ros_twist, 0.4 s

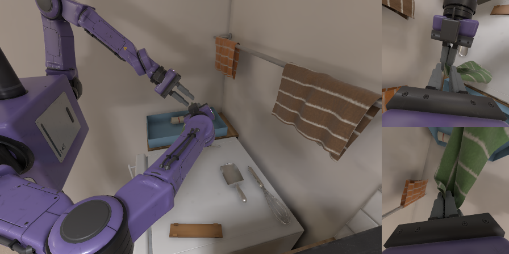R 581 58 313, 21 96 -17, -87 10 -49, 7. L 545 58 352, 71 -27 -65, -67 1 -74, 22. Base. Camera 430 -536 644, 16 81 -57, 98 -22 -2

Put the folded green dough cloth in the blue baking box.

right_twist: {linear: {x: -0.020, y: 0.006, z: 0.019}, angular: {x: 0.00, y: 0.00, z: 0.00}}
right_gripper: {position: 0.006}
left_twist: {linear: {x: 0.000, y: 0.000, z: 0.000}, angular: {x: 0.00, y: 0.00, z: 0.00}}
left_gripper: {position: 0.022}
cmd_vel: {linear: {x: 0.000, y: 0.000}, angular: {z: 0.000}}
